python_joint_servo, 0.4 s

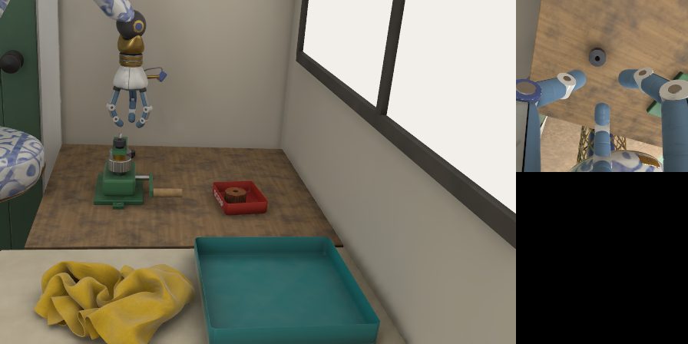R joints -43 28 -9 107 5 45 127, 420 261 106, 0 -1 -100, -10 -100 1, 40, tips 0 -28 146, 24 14 146, -24 14 146. Torso joints 523. Base. Camera 444 -1360 586, 19 92 -35, 98 -17 8
arm.servo_j([-0.753, 0.497, -0.151, 1.870, 0.092, 0.782, 2.225])
arm.gripper.move(0.040)
arm.move_thumb(0.000, -0.028, 0.146)
arm.move_index(0.024, 0.014, 0.146)
arm.move_middle(-0.024, 0.014, 0.146)
torso.move(0.523)
base.move(0.000, 0.000, 0.000)

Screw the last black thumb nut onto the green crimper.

arm.servo_j([-0.683, 0.590, -0.043, 1.863, 0.032, 0.682, 1.878])
